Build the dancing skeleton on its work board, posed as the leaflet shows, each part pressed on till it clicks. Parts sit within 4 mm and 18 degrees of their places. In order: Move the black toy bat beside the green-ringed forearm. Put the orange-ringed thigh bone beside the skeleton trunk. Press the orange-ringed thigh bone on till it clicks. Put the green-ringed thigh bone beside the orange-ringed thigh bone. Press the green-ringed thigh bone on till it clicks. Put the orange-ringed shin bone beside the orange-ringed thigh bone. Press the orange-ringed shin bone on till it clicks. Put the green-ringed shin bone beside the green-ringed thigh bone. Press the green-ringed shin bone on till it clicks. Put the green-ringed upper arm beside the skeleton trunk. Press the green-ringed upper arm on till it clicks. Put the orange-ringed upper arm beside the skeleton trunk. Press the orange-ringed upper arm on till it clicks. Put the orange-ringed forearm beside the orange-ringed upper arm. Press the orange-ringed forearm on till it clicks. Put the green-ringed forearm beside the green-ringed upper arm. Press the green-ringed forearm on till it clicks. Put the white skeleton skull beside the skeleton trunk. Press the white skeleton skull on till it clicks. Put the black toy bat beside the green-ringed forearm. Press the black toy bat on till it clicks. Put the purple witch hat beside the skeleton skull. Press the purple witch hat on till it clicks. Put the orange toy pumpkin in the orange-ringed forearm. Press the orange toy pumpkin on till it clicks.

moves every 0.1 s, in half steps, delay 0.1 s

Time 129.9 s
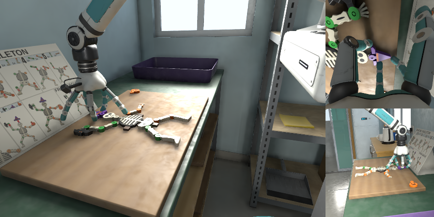C523 R438571413500600500483500599059t500459647i601467638m523533647r482525647l398466638e516450385

R502496499t500502500i508497494r496507500l492498494
R502484501i506498495
R504472507l497499498
R517476535i503499497l496499496
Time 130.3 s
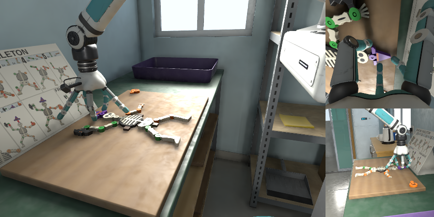C523 R438570413500600500483500599064t500459647i609464632m523533647r477532647l391465633e517449384

R528492561l497499497
R521504548
R508510516
R502512499
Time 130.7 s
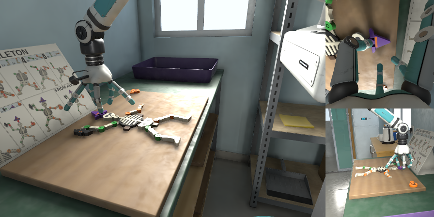C523 R441568422500600500483500599064t500460647i612464630m523533647r477533647l388464630e519448389

R502512499
R502518499500500500500
R502522501
R502524501
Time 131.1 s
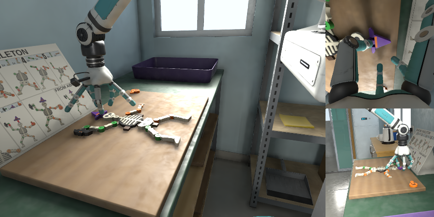C523 R441569422500600499483501599064t500461646i612463629m523533647r477533647l388464630e519449389

hold
hold
R502508501t500498502
R502494501
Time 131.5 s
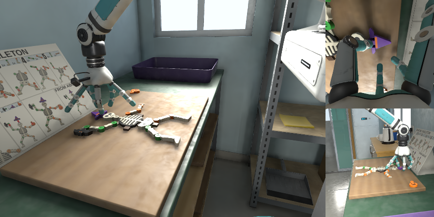C523 R441570422500600498483502598064t500461645i612463629m523533647r477533647l388464630e518450390

R502482499t500498502
R504472501t500501501m499499500r501498500
R510472514502494501500t500505500m497496500r503495500
R515476535502488501500t500506499
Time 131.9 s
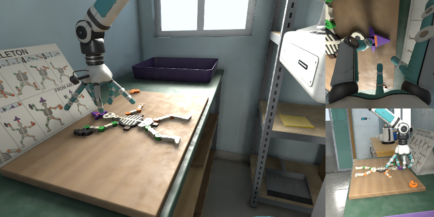C523 R441567422500600499483501599065t500459648i612463629m523533647r477532647l388464630e519447389

R528478569500480500500t500505498m499498499r502497499
R540476597500472500500t500513495i497501503m494492497r506491496l503501503
R545480608500466500500t500501500i501500500m499499500r500499500l499500499
R545486608500466500500m500500501r499501501
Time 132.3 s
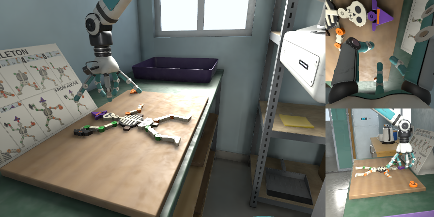C523 R447562436500600500468500595051t500468645i612464630m520528646r481527646l388464630e523445395

R545496608500466500500
R545502608500466500500l499499499
R545510608502466499500
R544516604502468499500
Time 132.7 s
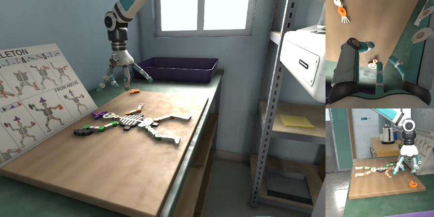C523 R456561460500600499444500583052t500466646i612464630m520528646r480527647l387464629e528449406

R532516576500476500500
R520514546500486500500
R509506518502494499500
hold
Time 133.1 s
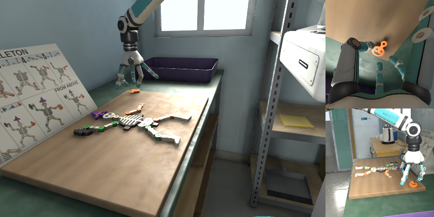C523 R463564477500600499430501571052t500466646i612464630m520528646r480527647l387463629e531459415

R501498498
hold
hold
hold
R501498498
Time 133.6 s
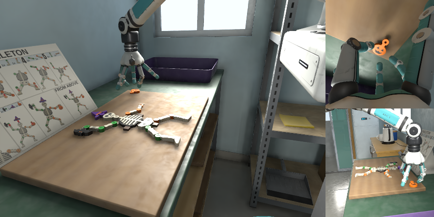C523 R463565478500600500430500571052t500466646i612464630m520528646r480527647l387463629e532459415

R501498496
hold
hold
hold
R504512501r501499500
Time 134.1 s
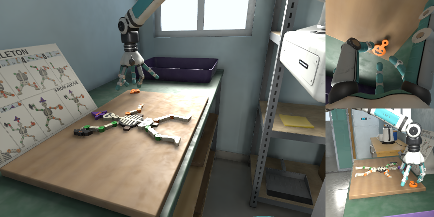C523 R463565478500600500430500571052t500466646i612464630m520528646r480527647l387463629e531459415

R505526503t500503499i499500500m499497499r502497499l502501502
R504528501t500501500i501499499m500499500r501499500l501500500
R502518499t500502500m499499500r501499500
R501512498t500502499i501500499m499498499r502498499l503501502
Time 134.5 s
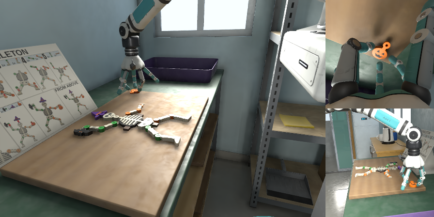C523 R464570478500600500430500571050t500467646i611464631m520527646r481526647l389464630e531463416

R502506499t500502500i502500498m499498500r501499500l498500499
R502502499t500504500m498497500r503496500
Rt500503501m498498501
Rt500504500m498497500r503496500
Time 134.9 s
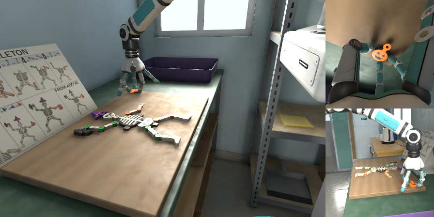C523 R464572478500600500430500571044t500470646i612464630m518525646r483524646l387463629e531464416

Rt500504500m497497500r503496500
Rt500505500m497496500r503496500
Rt500501500m499499500r501499500
Rt500503498i497501503m498498498r502498498l502500502
R501498498i494502505l504501504
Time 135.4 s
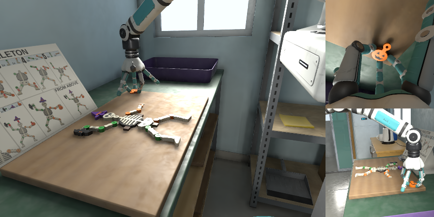C523 R464571478500600500430500571039t500473647i613464629m517523647r485521647l387464629e531464416

R501492498l505501504
R500484500i494502505m499498499l504501504
R502478499i495501504r501498499l503501503
R503474497i495501504l504502503
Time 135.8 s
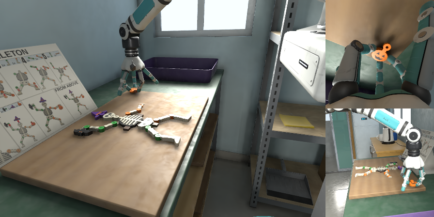C523 R464570478500600500430500571038t500473646i606466635m517523646r485521646l392465633e531463416

R507476486500510500500l502501502
R513480470500522500500
R525478444500540500500
R535478421500558500500
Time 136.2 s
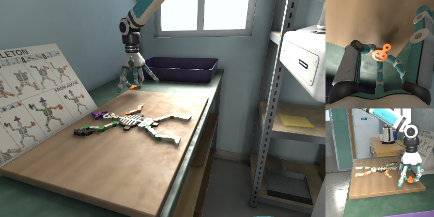C523 R466565474500600500439500579038t500473646i602467638m517523646r485521646l395466636e532456414

R538482409500566500500
R538490407500566500500
R538498409500566500500
R538506409498568501500
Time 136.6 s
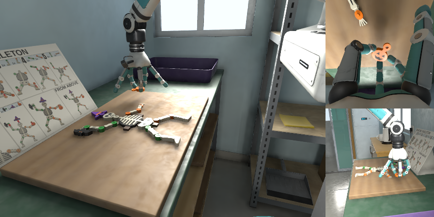C523 R475563452500600501490499599038t500473646i602467638m517523646r485521646l394466636e536434403

R539514411498568501500
R538518416498564499500
R529518437498548499500
R517514461500530500500
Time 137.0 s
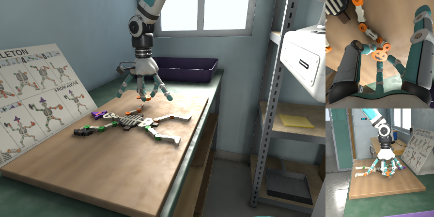C523 R482566435500600500532500595038t500473646i602467638m517523646r485521646l394466636e537427397

R508508481500514500500
hold
hold
hold
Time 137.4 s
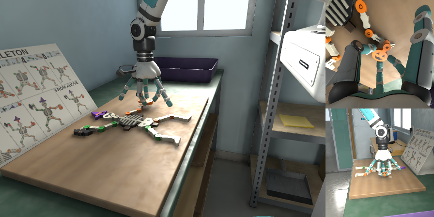C523 R483568432500600500541500591038t500473646i602467638m517523646r485521646l394466636e537426395

hold
hold
R502498501
hold
Rm498499499r502498499
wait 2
R502504499
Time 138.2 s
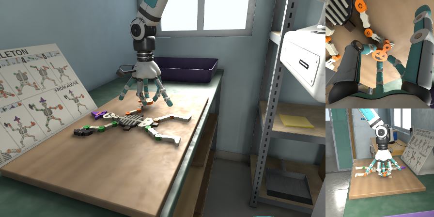C523 R483568432500600500541500591039t500473646i602467638m517523646r485521646l394466636e537426396

R500508500
R500508500
R502506499
R502506499
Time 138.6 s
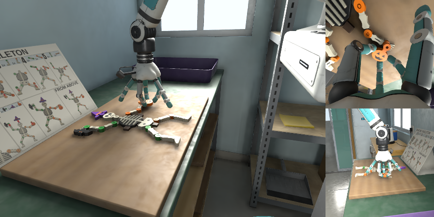C523 R483569432500600500541500591039t500473646i602467638m517523646r485521646l394466636e536428396

R502506499
R502506499
R502504499
R502502499
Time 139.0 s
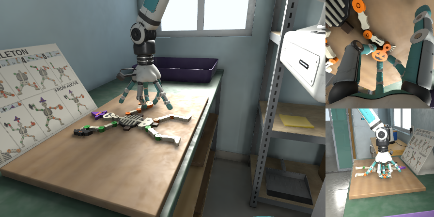C523 R483571432500600500541500591039t500473646i602467638m517523646r485521646l394466636e535428396

hold
hold
Rt500502500m499499500r501499500
Rt500501500
